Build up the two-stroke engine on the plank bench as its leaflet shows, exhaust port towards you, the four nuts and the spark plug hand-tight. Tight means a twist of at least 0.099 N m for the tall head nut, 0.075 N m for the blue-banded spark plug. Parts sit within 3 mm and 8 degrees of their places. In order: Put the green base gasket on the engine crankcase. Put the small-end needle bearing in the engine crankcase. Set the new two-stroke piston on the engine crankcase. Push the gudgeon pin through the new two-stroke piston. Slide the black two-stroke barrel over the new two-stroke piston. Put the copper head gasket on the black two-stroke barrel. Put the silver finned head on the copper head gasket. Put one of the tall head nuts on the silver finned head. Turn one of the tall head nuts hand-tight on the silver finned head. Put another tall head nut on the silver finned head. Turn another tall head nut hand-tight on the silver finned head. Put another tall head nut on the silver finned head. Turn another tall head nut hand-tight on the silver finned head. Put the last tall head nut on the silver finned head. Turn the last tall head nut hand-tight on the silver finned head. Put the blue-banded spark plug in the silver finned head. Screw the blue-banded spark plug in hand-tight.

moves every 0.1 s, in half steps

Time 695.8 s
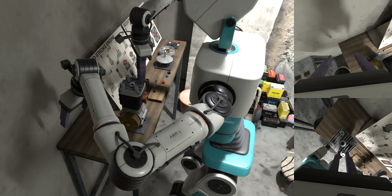C540 R497647451500600500461500592021e542572511 L436653403465591523555500584093e494610322

R498500499500396500500
R500500500500396500500
R500502500500396500500
R500502500500394500500
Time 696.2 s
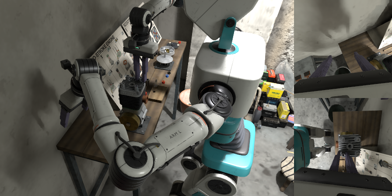C540 R497647451500600500407500536021e538579514 L436653403465591523555500584093e494610322

R501500498500394500500e487522506
R500500500500396500500
R500500500502396501500
R500500500502394501500
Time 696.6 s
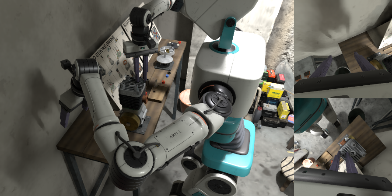C540 R497647451499600500409499458021e535585516 L436653403465591523555500584093e494610322

R500500500501394498500
R500500500501396498500e490522501
R500502500500396500500
R501500498500398500500
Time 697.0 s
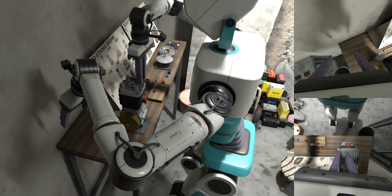C540 R497647451500600500467500406021e533590516 L436653403465591523555500584093e494610322

R500500500502430501500
hold
R500500500500496500500
R500500500500500500479
hold
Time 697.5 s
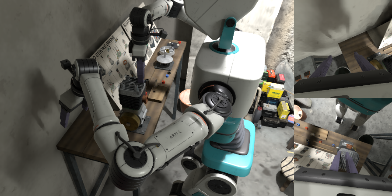C540 R497647451500600500488500401021e532592516 L436653403465591523555500584093e494610322

hold
hold
hold
hold
R500500500500502500500
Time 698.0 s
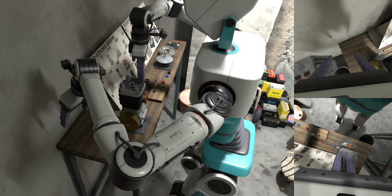C540 R497647451499600500488500401012e532592516 L436653403465591523555500584093e494610322

R500500500500536500500
R500500500500580500500e508478498
R500500500500600500500
R502500501500604500500
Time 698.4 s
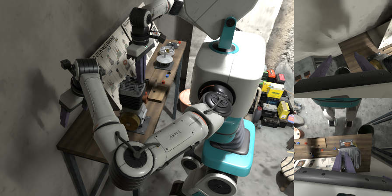C540 R497647451500600500442500418012e533589516 L436653403465591523555500584093e494610322

R502500501498606499500
R502500501498606499500e514472497
R502500501500604500500
R503500502500604500500
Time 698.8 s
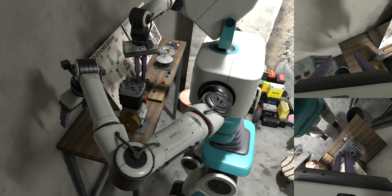C540 R496647451500600500401500485012e536583515 L436653403465591523555500584093e494610322

R503500502500606500500
R503500502500606500500
R503500502500604500500e518468490
R505500503500604500500
